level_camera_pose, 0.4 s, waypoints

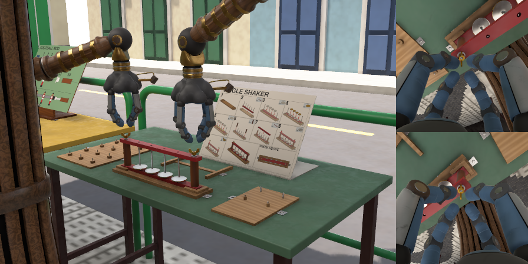R -19 345 1328, 0 100 0, -61 0 -80, 28, tips 0 -26 177, 21 0 177, 0 21 177, -21 0 176. L -263 344 1552, 0 100 0, 82 0 -58, 25, tips 0 24 177, 20 0 176, 0 -20 176, -20 0 176. Base. Camera 520, 0 24 97, 100 2 0
R495586582500600500439500420028t500500500i500500500m500500500r500500500 L434586638500600500582500442025t500500500i500500500m500500500r500500500 B500500500

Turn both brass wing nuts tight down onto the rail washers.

R495586582500600500439500421033t500500501i505500503m500505503r494500503 L434586638500600500582500442034t500501501i507500502m500493503r493500503
